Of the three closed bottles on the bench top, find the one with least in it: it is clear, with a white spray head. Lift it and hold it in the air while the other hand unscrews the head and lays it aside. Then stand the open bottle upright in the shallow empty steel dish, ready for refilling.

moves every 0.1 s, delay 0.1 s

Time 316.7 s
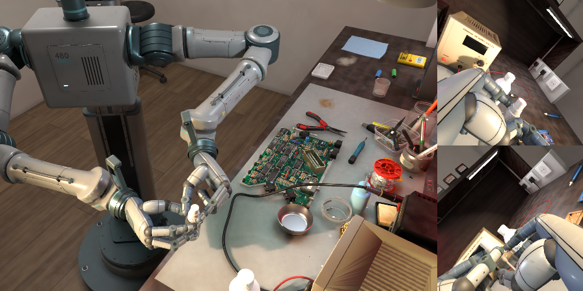C540 R487642362600502507507501400023t513526622i523565623m500564622r492529564l483531557e361648421 L487637361450527418414496551000t516467620i516437622m507468570r492471564l483469556e531613487

Rt504530488i499489497m504483492 Lt500501500i500499500r500500501l501500500
Rt503528489i498490497m503485493 Lt500502500i500498500r499500500l501500500
Rt502523492i498492498m500489495 Lt500504500i500497500r500500499l499500500
Rt502517495i498495499m500492497 Lt500504500i500497500r500500499l499500500
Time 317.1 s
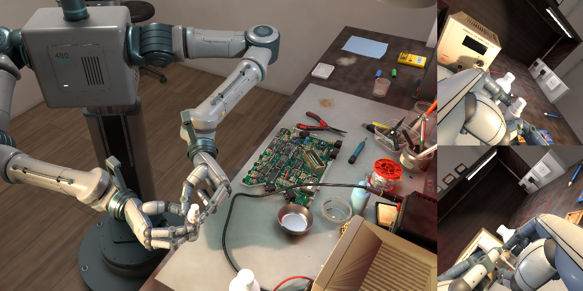C540 R487643362600502506506501400024t514526622i523565623m506564622r492529564l483531557e361648421 L487637361450527418414496551004t516469621i516433623m507468570r492471564l483469556e531613487

Rm500492497
Rt502516495 Ll501500500
Rm500492497 Lt500504500i499500500m500500503r500500503l501500502
Rt501515496 L500500500t500504501m500499508r499499506l500500505
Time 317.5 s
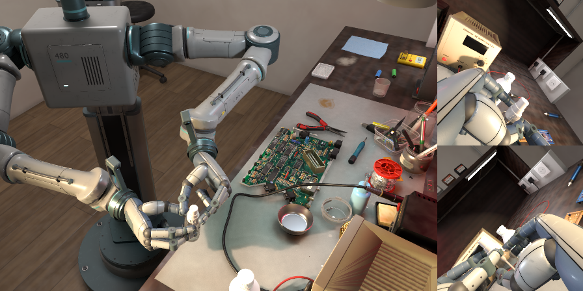C540 R486642361600502506506501400025t515526622i523567623m507565623r492529564l483531557e361648421 L487637362450527418414496551008t516472620i516431623m507468570r492471564l482469556e531613487

Rt500515496i499494498 L500501500t499503501i499500500m500499509l500500508
L500502500i499499500m499497511r500500507l500499510
Lr500499508l500499506
Lm499498507r500499507
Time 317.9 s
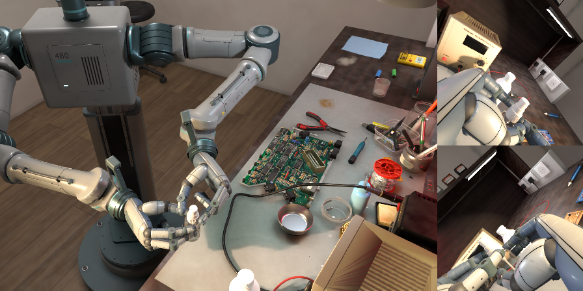C540 R486643361600502506506501400025t515526622i523567622m506565623r492529564l483531557e361648421 L487638362450527418414496551013t515476621i515430623m507466581r492470572l482469564e531613487

Lm500499503r500499503l500499502
Lm500499503r500499502l500499505
hold
L500499499
